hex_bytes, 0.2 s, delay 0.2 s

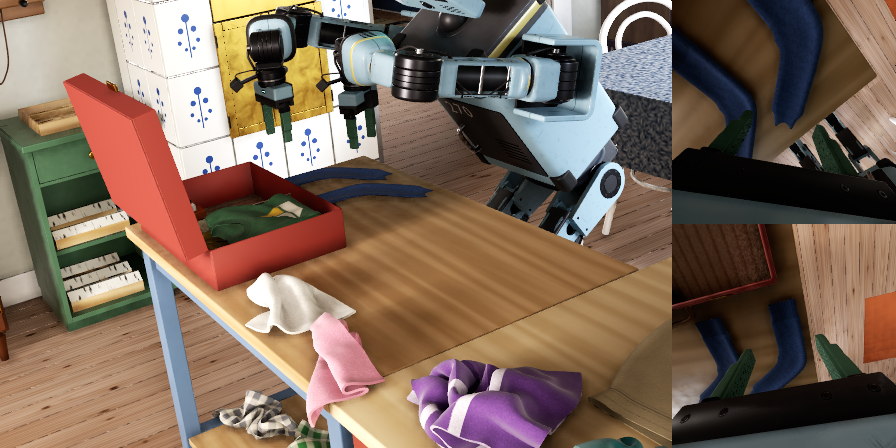R -211 655 2213, 0 100 1, -50 -1 87, 80. L -15 689 2212, 1 100 -1, 48 1 88, 79. Base. Camera 791, -4 38 93, 99 11 0

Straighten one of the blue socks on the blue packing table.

7FC8007FB80980680045B80080080080080080047B810811800
